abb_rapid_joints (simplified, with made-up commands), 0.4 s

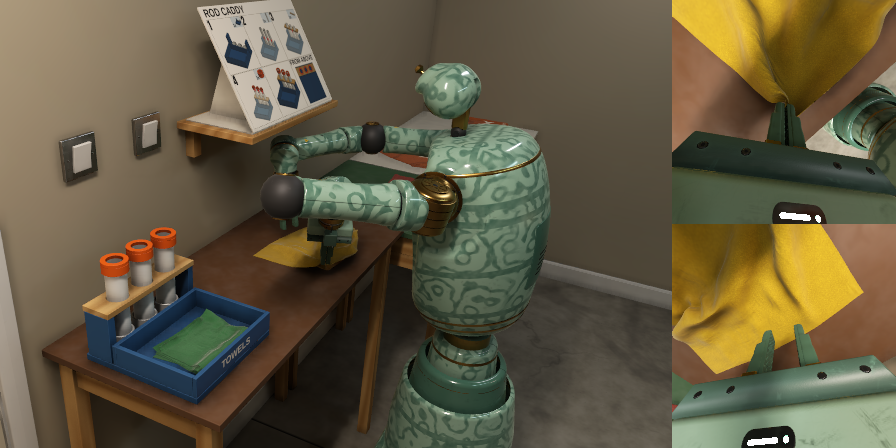R joints 98 1 -90 64 -123 110 58, 540 27 63, -12 2 -99, 51 86 -5, 29. L joints 114 45 -115 139 96 -77 57, 370 137 48, 13 -15 -98, -87 -49 -4, 2. Torso joints 243. Base. Camera -211 1430 805, 36 -83 -42, -90 -42 7
T_ROB_R: MoveAbsJ [98.2,1.3,-89.9,63.9,-122.6,110.4,57.8], v10, fine, tool0;
T_ROB_R: g_MoveTo 28.7;
T_ROB_L: MoveAbsJ [114.1,45.0,-114.8,139.5,96.1,-76.8,57.4], v10, fine, tool0;
T_ROB_L: g_MoveTo 1.9;
Set_torso [243.4];
Set_base [0.0,0.0,0.0];

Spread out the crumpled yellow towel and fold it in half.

T_ROB_R: MoveAbsJ [98.4,-0.6,-90.2,60.8,-121.9,110.4,55.3], v40, fine, tool0;
T_ROB_L: MoveAbsJ [114.3,45.1,-114.8,139.8,96.4,-76.9,57.8], v10, fine, tool0;
T_ROB_L: g_MoveTo 0.7;
Set_base [0.0,0.1,0.0];
